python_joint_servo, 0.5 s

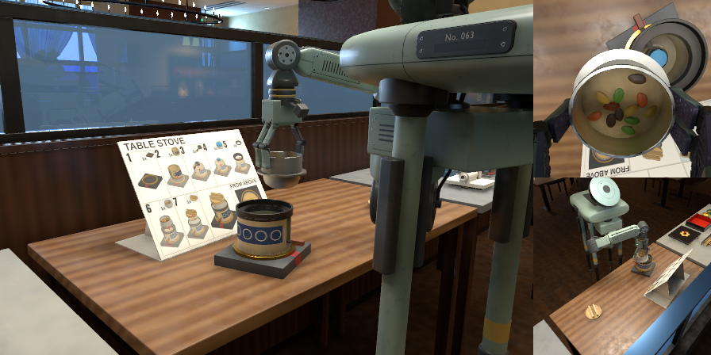R joints 57 116 -57 119 129 -103 69, 543 80 219, 0 0 -100, -10 100 0, 96. Torso joints 550. Base. Camera -339 613 396, 85 -48 -21, -49 -87 0
arm.servo_j([0.988, 2.028, -0.993, 2.072, 2.260, -1.792, 1.202])
arm.gripper.move(0.096)
torso.move(0.550)
base.move(0.000, 0.000, 0.000)

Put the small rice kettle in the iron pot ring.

arm.servo_j([0.763, 1.998, -0.989, 2.147, 2.256, -1.762, 1.483])
arm.gripper.move(0.085)
